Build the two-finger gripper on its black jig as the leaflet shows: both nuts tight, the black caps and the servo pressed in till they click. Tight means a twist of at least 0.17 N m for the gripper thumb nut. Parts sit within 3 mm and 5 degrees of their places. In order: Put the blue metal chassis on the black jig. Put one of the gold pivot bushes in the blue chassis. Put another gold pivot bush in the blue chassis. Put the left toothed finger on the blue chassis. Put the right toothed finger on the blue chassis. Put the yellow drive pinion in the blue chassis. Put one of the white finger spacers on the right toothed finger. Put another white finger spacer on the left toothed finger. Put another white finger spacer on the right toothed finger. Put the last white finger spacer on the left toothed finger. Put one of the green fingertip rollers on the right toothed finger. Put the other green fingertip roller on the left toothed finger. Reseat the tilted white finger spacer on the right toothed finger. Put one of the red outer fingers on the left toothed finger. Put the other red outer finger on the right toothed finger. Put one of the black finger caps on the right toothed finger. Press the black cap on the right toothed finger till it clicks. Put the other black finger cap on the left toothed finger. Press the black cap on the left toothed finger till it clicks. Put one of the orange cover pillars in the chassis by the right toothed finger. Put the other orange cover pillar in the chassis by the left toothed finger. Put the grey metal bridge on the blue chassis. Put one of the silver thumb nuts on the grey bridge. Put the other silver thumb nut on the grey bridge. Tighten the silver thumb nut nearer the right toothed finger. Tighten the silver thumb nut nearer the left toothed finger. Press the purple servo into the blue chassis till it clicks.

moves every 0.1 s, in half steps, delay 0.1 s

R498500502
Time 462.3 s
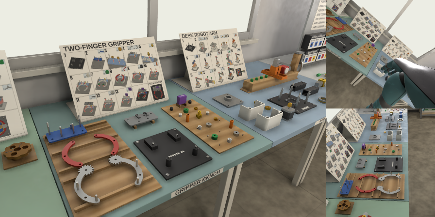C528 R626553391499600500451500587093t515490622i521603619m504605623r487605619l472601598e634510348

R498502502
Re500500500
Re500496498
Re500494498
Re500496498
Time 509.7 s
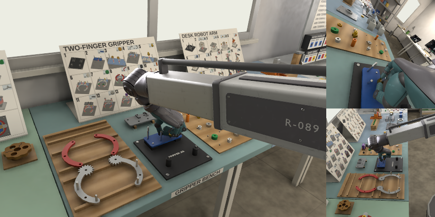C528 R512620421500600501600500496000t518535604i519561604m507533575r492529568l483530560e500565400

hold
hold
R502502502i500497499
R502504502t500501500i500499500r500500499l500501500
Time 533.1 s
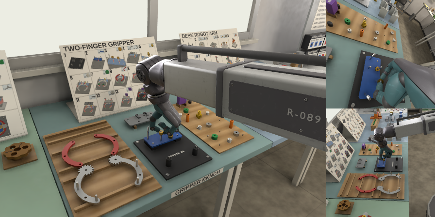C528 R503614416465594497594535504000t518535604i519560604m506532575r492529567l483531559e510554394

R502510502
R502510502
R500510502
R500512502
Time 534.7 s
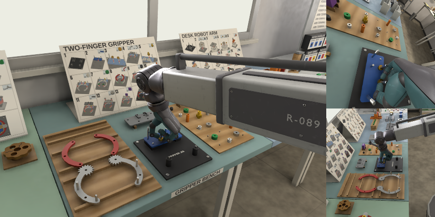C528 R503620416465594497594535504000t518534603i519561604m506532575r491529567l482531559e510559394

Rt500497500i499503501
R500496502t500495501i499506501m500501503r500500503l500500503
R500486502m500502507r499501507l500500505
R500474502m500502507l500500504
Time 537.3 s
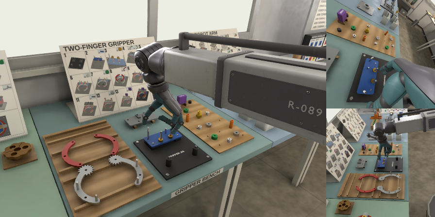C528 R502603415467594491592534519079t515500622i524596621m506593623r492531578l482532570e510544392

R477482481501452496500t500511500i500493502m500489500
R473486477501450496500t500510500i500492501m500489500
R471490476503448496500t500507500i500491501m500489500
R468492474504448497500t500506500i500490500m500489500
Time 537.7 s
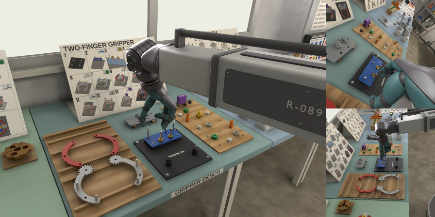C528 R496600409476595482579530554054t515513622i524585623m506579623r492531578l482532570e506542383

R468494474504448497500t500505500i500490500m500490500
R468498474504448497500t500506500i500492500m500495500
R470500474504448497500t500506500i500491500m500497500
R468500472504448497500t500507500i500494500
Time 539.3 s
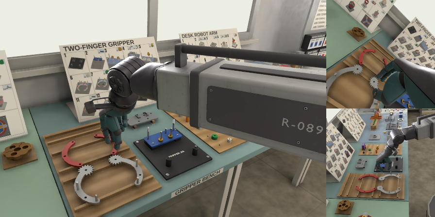C528 R470599383510599489439514578027t515526622i524568623m506569623r492531578l482532570e505543355

R472500473503450506500
R472500471501450506500
R472500471501448506500
R472502473501448506500
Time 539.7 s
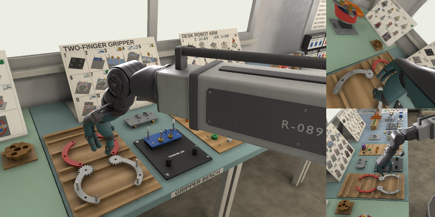C528 R463599376509600496413510548027t515526622i524568623m506569623r492531578l482532570e505544354

R474504473499448506500
R474504473497448506500
R474506473497448506500
R475510475497448506500
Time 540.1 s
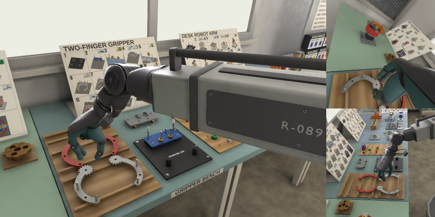C528 R457600370506600500401506510027t515526622i524568623m506569623r492531578l482532570e502546357

R475514477497448506500
R477518479497448506500
R483522482497452504500
R490526489497458504500
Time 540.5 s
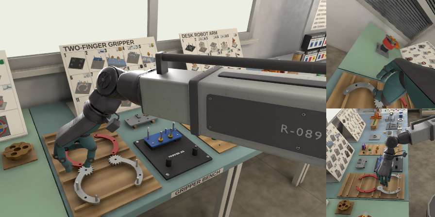C528 R452604364502600501404502471027t515526622i524568623m506569623r492531578l482532570e496550362

R496526497496468503500
R498522500496480503500
R500514502
R500504502498498500500
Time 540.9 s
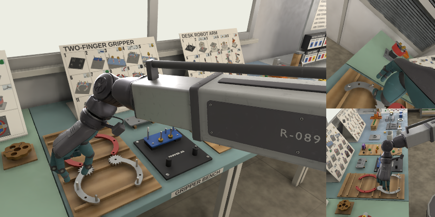C528 R451609364500600500411500455027t515526622i524568623m506569623r492531578l482532570e493555366

hold
hold
hold
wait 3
R502514502
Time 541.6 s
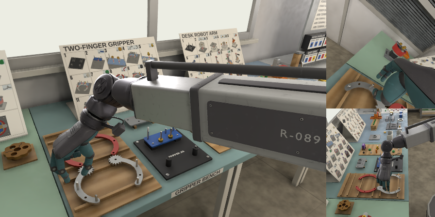C528 R451609363500600499411500454027t515526622i524568623m506569623r492531578l482532570e493555366

R502530502
R502540502
R502540502
R502534502
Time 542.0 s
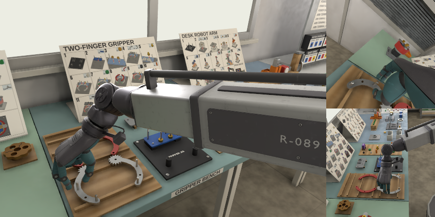C528 R451617363500600499411500454027t515526622i524568623m506569623r492531578l482532570e493562366

R500524502
R500514502
hold
hold
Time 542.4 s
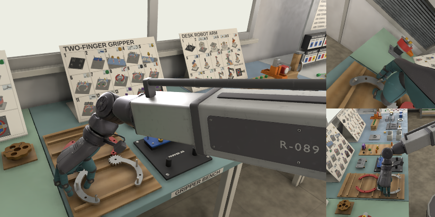C528 R451621364500600499411500455027t515526622i524568623m506569623r492531578l482532570e493565366

hold
hold
hold
R502498502
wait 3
Rt500504500i500496500m500496500
Rt500506500i500495500m500495500
Rt500506500i500494500m500495500
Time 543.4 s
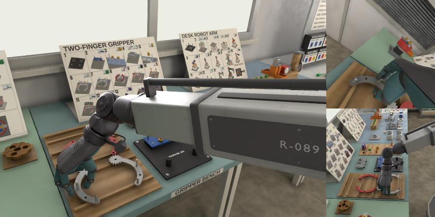C528 R451620363500600499411500455021t515530622i524565623m506566623r492531578l482532570e493564366

Rt500505500i500494499m500495500
Rt500501500i500499500m500499500
Rt500506498i500497500m500497499r500500498l501500499
Rt501511496i499495499m500495498r500499496l501499496
Rt501513495i499493498m500494497r500499496
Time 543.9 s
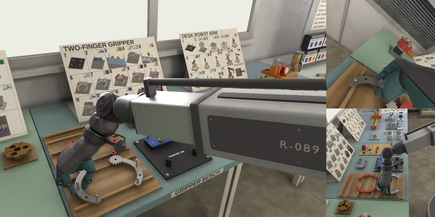C528 R451620364500600499411500455012t515534622i524561623m506561623r492531577l482532569e493564366

R500490502r500499496l502499496
R500472502t501513495i499493498m499494497r500499496l502500496
R511456509t501512496r500499496l501500496
R531446522r500499496l501499496
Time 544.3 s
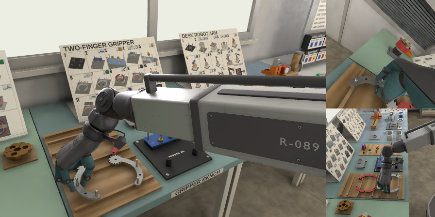C528 R452615364500600499411500455011t515535622i524561622m506561622r492530572l484531563e494560366

R551448536m500494498r500499496l500499496
R571460549r500499496
R582470558r500499496l500500498
R585482561r500500496l500501498
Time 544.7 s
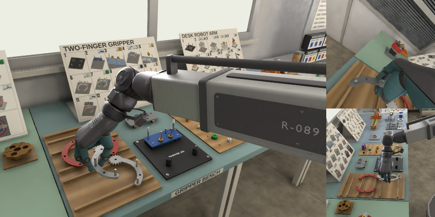C528 R466606374500600499411499455011t515535622i524561622m506561622r492528568l483530559e507552374

R587486561500500498500
R587488561r500500497
R587488561
R589490563
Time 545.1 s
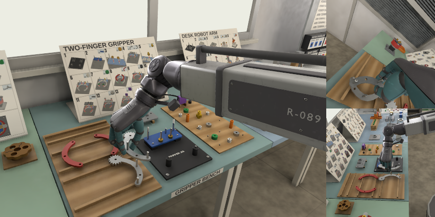C528 R485602387500600499411499455011t515535622i524561622m506561622r492528565l483531557e523549384

R585496559
R576504554
R560514542
R536526526
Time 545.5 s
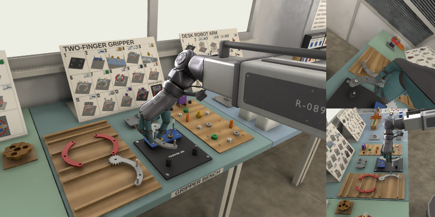C528 R502603398500600499411499455011t515535622i524561622m506561622r492528565l483531557e537550394

R516526512
hold
R500502502
hold
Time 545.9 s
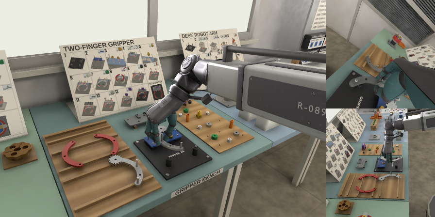C528 R504606400500600499411500455011t515535622i524561622m506561622r492528565l483531557e538553395

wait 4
R500502500502502500500
R500504498506506501500
R500506498508506501500
R500506500
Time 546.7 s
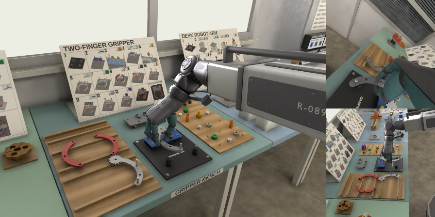C528 R503607399500600502410501457011t515535622i524561622m506561622r492528565l483531557e539553392

R500506502t502512496r500501498
R500506502
R500508502
R500510502
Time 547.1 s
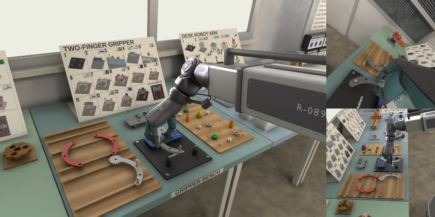C528 R503609399500600503410502457011t515535622i524561622m506561622r492529564l483531557e538554392

R502510502
R502510502
R500510502
R500510502
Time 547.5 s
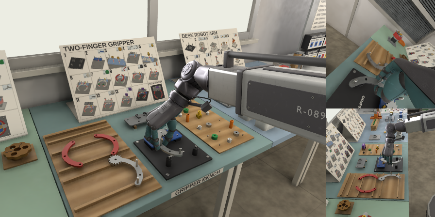C528 R503611399500600503409502457011t515535622i524561622m506561622r492529564l483531557e539556392

R500510500
R500508500
hold
hold
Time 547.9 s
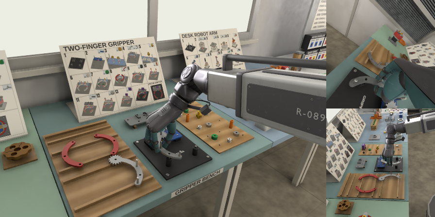C528 R503613399500600503410502457011t515535622i524561622m506561622r492529564l483531557e538557392

R500500502
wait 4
R502502502
R502504502502500500500
R500504502
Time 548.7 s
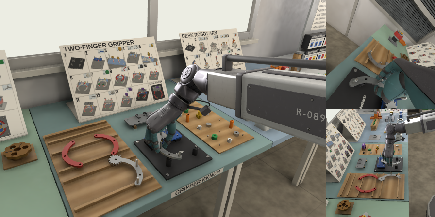C528 R504613399500600504410502457011t515535622i524561622m506561622r492529564l483531557e539558392

R500504502
R500506502
R500506502
R500504500
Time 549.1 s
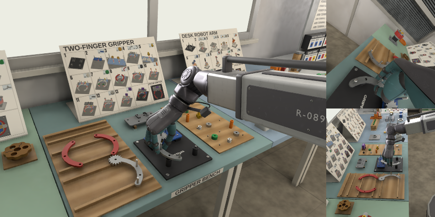C528 R503615399500600504410502457011t515535622i524561622m506561622r492529564l483531557e538559392

R500504500
R500504502
hold
hold
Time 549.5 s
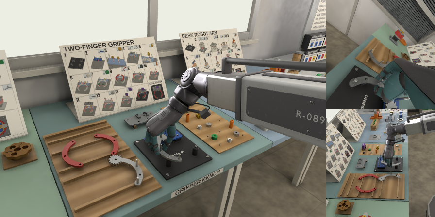C528 R503616399500600504410502457011t515535622i524561622m506561622r492529564l483531557e538559392

hold
R500502502t501506498i499496499m500497499
Rt501500500i500501500m500499500r500500501
R502502500t500499500m500501500r500500501
R502502500r500500499
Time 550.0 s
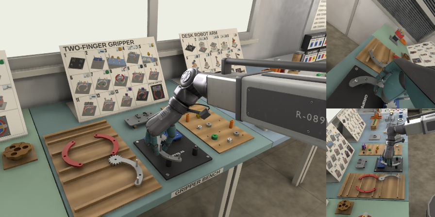C528 R503616399500600504410502457013t515533622i524562622m507562623r493529565l483531557e538560392

R500502502t500499500i500501500m500501500r500500499
R500502502m500501500
Rt500495500i500505500m500505500r500500501
R500496502t500494500i500506500m500505500r499500503l499501504
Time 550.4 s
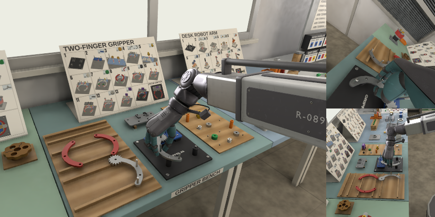C528 R503616399500600504410502457016t515532622i524563622m507563623r493529565l483531557e538560392

R499484504498504500500m500504500r499499506l499500506
R497474506498512500500r499501509l500500509
R493474511500526500500l500500506
R492480513500538500500r500502505
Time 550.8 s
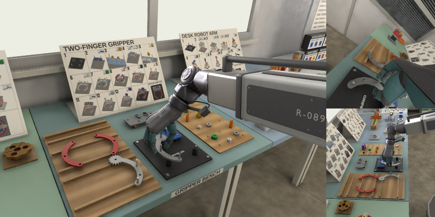C528 R503612400501600503407502464026t515527622i524568622m507568623r492529573l482531565e539556390

R492482513500544500500l500501502
R489480511500548500500r500501503l500501505
R489480510498552502500
R489480506500552502500l500501502
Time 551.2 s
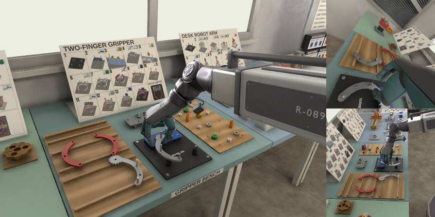C528 R501608403502600502400502498027t515527622i524569622m507568623r492531577l482532569e540553384

R484480502500552500500l500500501
R484482500500552500500
R484486498500550502500
R481486496500550502500
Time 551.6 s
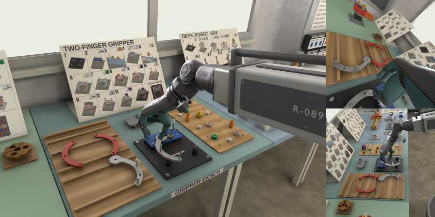C528 R497604403502600501407502538027t515527622i524569622m507568623r492531578l482532570e537549374

R479488493500552500500
R479492491500552500500
R478494489500550500500
R478494489500550500500
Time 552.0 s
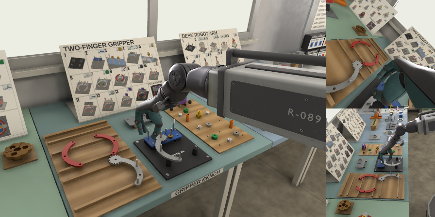C528 R493602401502600499429502571027t515527622i524569622m507568623r492531578l482532570e529547365

R480498487500552500500
R480500487502552500500
R482500486502552500500
R484500484500552502500
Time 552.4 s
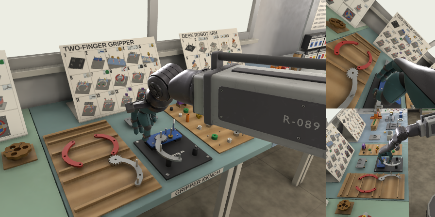C528 R488601398501600499462501593027t515527622i524569622m507568623r492531578l482532570e519547357

R484502484500552502500
R486504484500552500500
R488506483498552500500
R488508483498552500500
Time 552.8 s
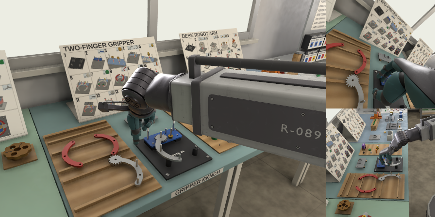C528 R485601394500600500502500600027t515527622i524569622m507568623r492531578l482532570e507548352

R492510485500552500500
R494512487500550498500
R498514486498550498500
R502518488498552500500
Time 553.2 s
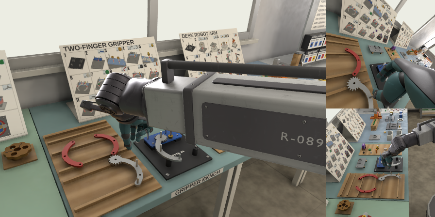C528 R483603390499600501540500592027t515527622i524569622m507568623r492531578l482532570e496550351

R505518489500548500500
R509518491500540500500
R509518495498530500500
R510518497498520500500
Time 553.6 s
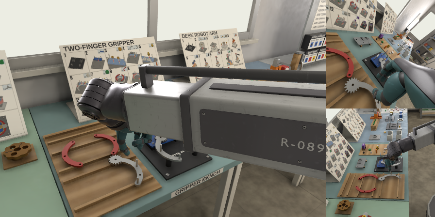C528 R485607387499600502568500573027t515527622i524569622m507568623r492531578l482532570e490554352

R506512499498510498500
hold
hold
hold
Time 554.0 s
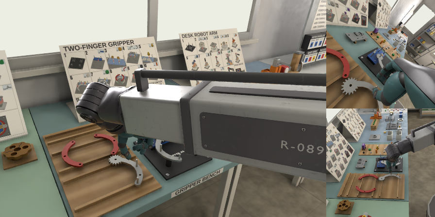C528 R485609387500600501573500568027t515527622i524569622m507568623r492531578l482532570e489555353

hold
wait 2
R500514502
R502530502
R502538502
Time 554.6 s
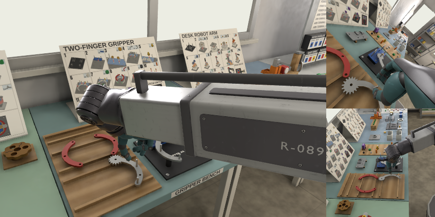C528 R485613387500600501573500568027t515527622i524569622m507568623r492531578l482532570e489558353

R500540502
R500534502
R502524502
R502514502
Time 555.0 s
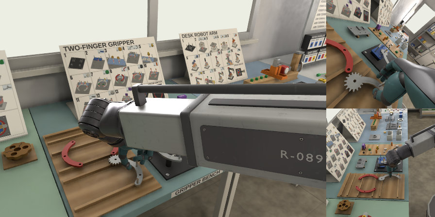C528 R486620387500600501573500568027t515527622i524569622m507568623r492531578l482532570e489564353

R500504502
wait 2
Rt500502500i500502501m500499500
Rt500505500i500498501m500495500
Rt500505500i500494500
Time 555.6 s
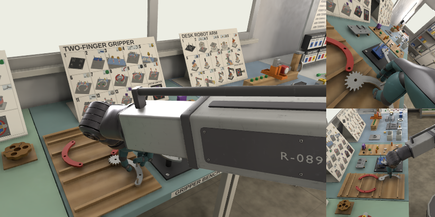C528 R485620387500600501573500568026t515528622i524570623m507567623r492531578l482532570e489564353

Rt500505500i500493499m500495500
Rt500504500i500493499m500495500
Rt500504500
Rt500499500m499500500
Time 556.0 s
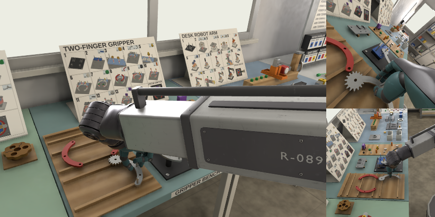C528 R486620387500600501573500568014t515533622i524562623m507561623r492531578l482532570e489564353

Rt500503499i499501500m499498499r500500499
Rt501509497i499498500m500495498r500499497l501500498
Rt501514495i499496499m500493497r500499496l502499496
R500498502i499494499r500499496
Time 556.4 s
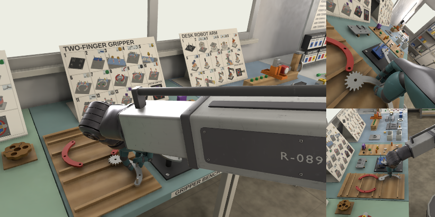C528 R485620387500600501573500568012t516534622i524562623m506561623r492530576l482532568e489564353

R501484504i499493498m499492497r500499496l502499496
R503466504r500499496l502499496
R507448505r500499496l501499496
R516438512i499495499r500499496l501499496
